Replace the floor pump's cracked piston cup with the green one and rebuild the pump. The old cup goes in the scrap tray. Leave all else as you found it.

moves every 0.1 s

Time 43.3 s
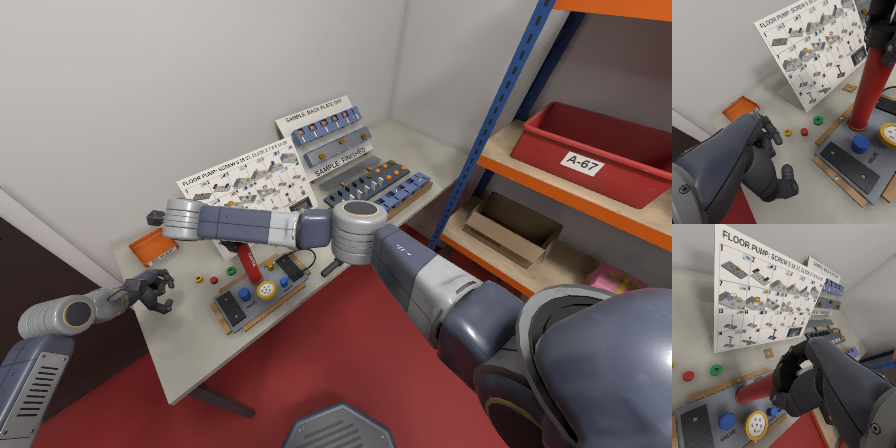C548 R430633354501600501506499600029t516524624i524568625m505568625r490541557l478541552e506583320 L389653325532594512535500406020t517477606i517429608m506457574r490460566l479461560e389614217

R502499500499457501500e542507518
R501499499499451500500m501483493r500502499
R501499499499449500500e541504512
R501499499499451501500
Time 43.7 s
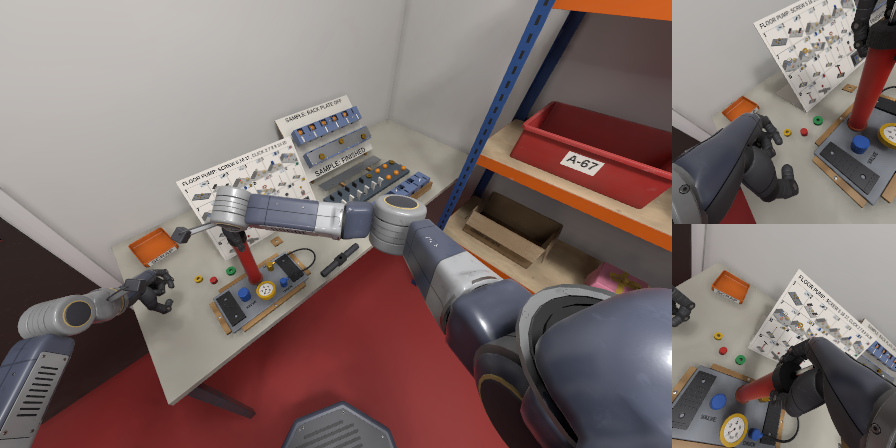C548 R430633354501600500438500578029t516524624i524568625m506568625r490543556l478542551e523586327 L389653325532594511535500406020t517477606i517429608m506457574r490460566l479461560e389614217

R501499499500455501500e526498506
R501499499500458501500
R501499499499460500500
R502499499499461500500
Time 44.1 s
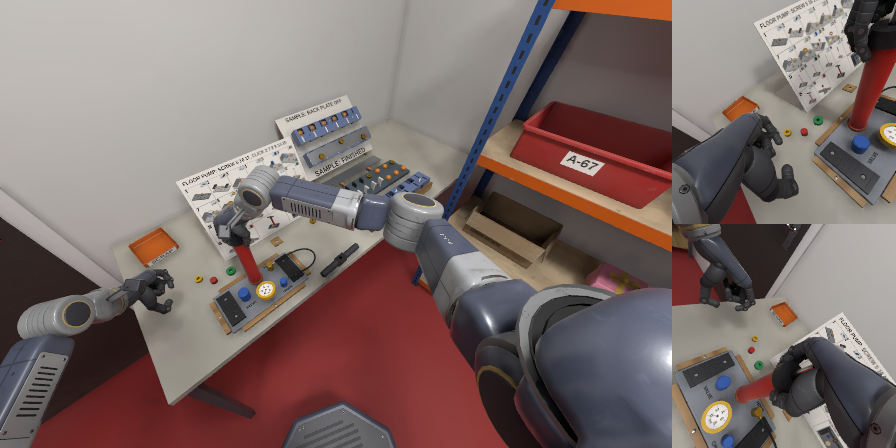C548 R430633354500600501404500527029t516524624i524568625m507568625r490543556l478542551e531586329 L389653325532594512535500406020t517477606i517429608m506457574r490460566l479461560e389614217

R501499499499461500500
R502499499499460500500
R502499499500461500500
R501499499500474500500
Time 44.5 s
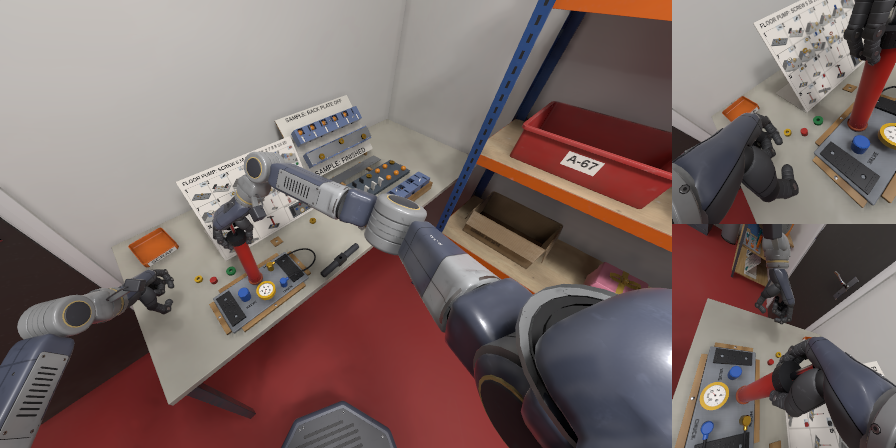C548 R430633354500600499404500471029t516523624i524567625m507568625r490543556l478542551e522585327 L389653325532594511535500406020t517477606i517429608m506457574r490460566l479461560e389614217

R501499499501490500500
R502499499501498500500
hold
Rt501528491i498484495m499486495
Rt500511498i499494499m500495499
